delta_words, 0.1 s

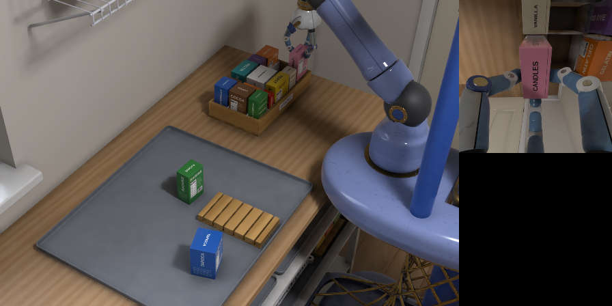R 239 1135 1826, -2 100 -2, -46 1 89, 31, tips 0 -25 146, 21 13 146, -17 10 145. Base. Camera 1273, 1 65 76, 100 -1 0

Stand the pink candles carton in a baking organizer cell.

R down 18 close 15t501509496i490491495m504497498 B500500500
